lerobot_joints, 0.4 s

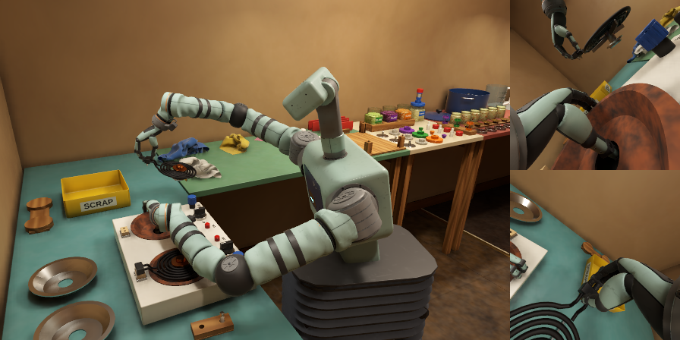R joints 101 72 -64 87 105 -91 67, 639 -267 214, 0 0 -100, 100 1 0, 13, tips 13 26 105, 19 52 105, 6 52 105. L joints 77 27 -55 80 71 -30 11, 621 -120 58, 28 -48 -83, -41 72 -56, 67, tips 13 6 104, 20 -73 105, 5 -74 106. Torso joints 168. Base. Camera 429 987 663, -11 -92 -37, -99 12 1
{"right_j1.pos": 101.5, "right_j2.pos": 71.7, "right_j3.pos": -63.8, "right_j4.pos": 87.5, "right_j5.pos": 105.3, "right_j6.pos": -91.0, "right_j7.pos": 67.3, "right_grip.pos": 16, "right_thumb_x.pos": 13.4, "right_thumb_y.pos": 26.4, "right_thumb_z.pos": 104.7, "right_index_x.pos": 19.5, "right_index_y.pos": 51.7, "right_index_z.pos": 105.1, "right_middle_x.pos": 5.7, "right_middle_y.pos": 51.9, "right_middle_z.pos": 104.6, "left_j1.pos": 76.6, "left_j2.pos": 27.1, "left_j3.pos": -54.8, "left_j4.pos": 79.9, "left_j5.pos": 70.6, "left_j6.pos": -30.5, "left_j7.pos": 10.6, "left_grip.pos": 83, "left_thumb_x.pos": 12.6, "left_thumb_y.pos": 6.0, "left_thumb_z.pos": 104.4, "left_index_x.pos": 20.0, "left_index_y.pos": -72.8, "left_index_z.pos": 105.1, "left_middle_x.pos": 5.2, "left_middle_y.pos": -74.2, "left_middle_z.pos": 105.6, "t1.pos": 168.4, "forward.pos": 0.0, "left.pos": 0.0, "turn_left.pos": 0.0}

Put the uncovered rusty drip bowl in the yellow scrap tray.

{"right_j1.pos": 101.7, "right_j2.pos": 71.6, "right_j3.pos": -63.9, "right_j4.pos": 87.1, "right_j5.pos": 105.8, "right_j6.pos": -91.5, "right_j7.pos": 67.2, "right_grip.pos": 0, "right_thumb_x.pos": 17.0, "right_thumb_y.pos": 55.3, "right_thumb_z.pos": 91.7, "right_index_x.pos": 18.2, "right_index_y.pos": 39.0, "right_index_z.pos": 100.5, "right_middle_x.pos": 5.2, "right_middle_y.pos": 44.6, "right_middle_z.pos": 102.3, "left_j1.pos": 77.0, "left_j2.pos": 27.1, "left_j3.pos": -54.7, "left_j4.pos": 79.7, "left_j5.pos": 70.9, "left_j6.pos": -30.7, "left_j7.pos": 10.7, "left_grip.pos": 77, "left_thumb_x.pos": 12.6, "left_thumb_y.pos": 1.5, "left_thumb_z.pos": 105.0, "left_index_x.pos": 20.0, "left_index_y.pos": -72.0, "left_index_z.pos": 105.1, "left_middle_x.pos": 5.2, "left_middle_y.pos": -69.3, "left_middle_z.pos": 105.6, "t1.pos": 168.5, "forward.pos": 0.1, "left.pos": 0.0, "turn_left.pos": 0.0}
